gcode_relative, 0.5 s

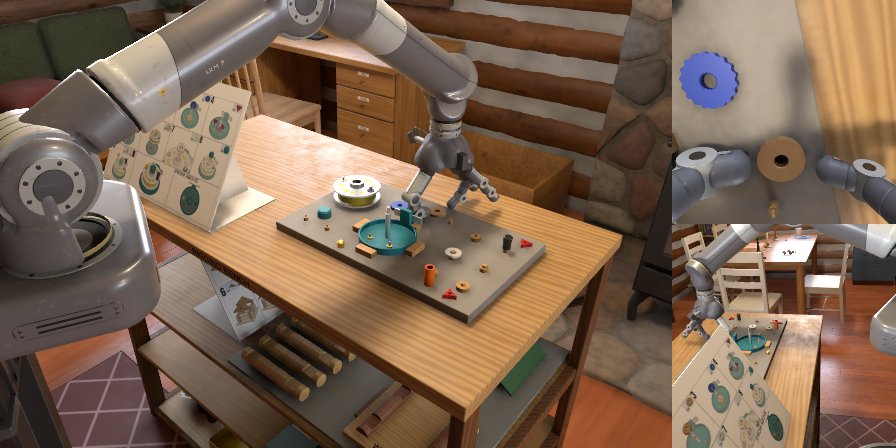R 741 194 25, 0 0 -100, 99 15 0, 48, tips 0 -37 158, 30 123 158, 0 34 160, -30 125 157. Base. Camera 159 -704 629, 31 80 -51, 93 -38 -2

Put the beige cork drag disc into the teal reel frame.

G91 G1 X0.1 Y0.5 Z-0.5 A-0.2 B0.1 C0.0 S38.3
M100 (thumb) 0.0 5.3 0.0
M100 (middle) 0.0 -4.7 -0.1
